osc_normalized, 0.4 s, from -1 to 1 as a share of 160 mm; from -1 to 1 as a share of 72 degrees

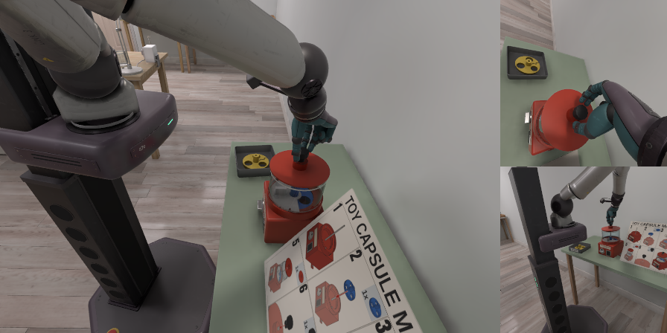R 481 96 980, 0 -1 -100, 39 92 -1, 41, tips 16 18 124, 23 75 125, 7 75 126, -10 41 63, -22 40 57. Base. Camera 454 -388 1293, -15 77 -61, 98 22 3

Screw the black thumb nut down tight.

[0.002, -0.010, 0.001, 0.002, 0.003, 0.647, 0.16, 0.000, 0.000, 0.000, 0.000, 0.000, 0.000, 0.000, 0.000, 0.000, 0.000, -0.001, 0.011, 0.004, 0.000, 0.006, 0.000, 0.000, 0.000]
